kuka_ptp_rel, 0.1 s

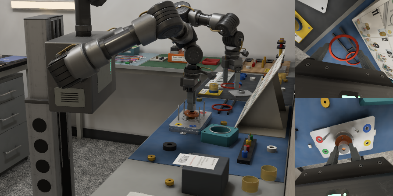R joints 119 -2 -113 95 -63 27 18, 486 5 79, -1 0 -100, -18 -98 0, 33. L joints 116 21 -129 63 -75 34 -22, 644 315 101, 0 0 -100, 50 -87 0, 90. Torso joints 579. Base. Camera 591 -1594 566, -17 95 -28, 98 17 0

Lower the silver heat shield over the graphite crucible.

R: PTP_REL {A1 -0.24, A2 0.05, A3 -0.05, A4 0.19, A5 0.07, A6 -0.31, A7 0.12}
R: GRIP(28.4)
L: PTP_REL {A1 -0.02, A2 -0.02, A3 -0.02, A4 -0.05, A5 0.01, A6 0.02, A7 -0.03}
L: GRIP(85.7)
